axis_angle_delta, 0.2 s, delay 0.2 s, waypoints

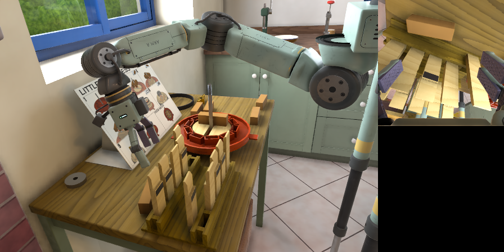R 647 239 900, -34 -1 -94, 38 -92 -13, 114. Base. Camera 329 721 1259, 35 -82 -46, -93 -36 -7

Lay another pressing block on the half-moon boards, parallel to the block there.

position: -0.2 3.5 -4.0; rotation: -0.70 0.18 -0.69 11.7
base: 0.0 0.0 0.0
